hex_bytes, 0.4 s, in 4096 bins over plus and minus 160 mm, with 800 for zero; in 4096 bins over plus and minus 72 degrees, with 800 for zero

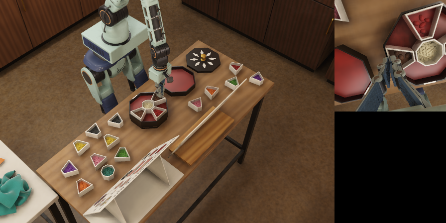R -21 1392 1223, 0 100 0, -66 0 -75, 2. Base. Camera 1479, 1 78 62, 100 -1 0

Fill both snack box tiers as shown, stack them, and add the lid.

7FB8007F6800800800E21800800800
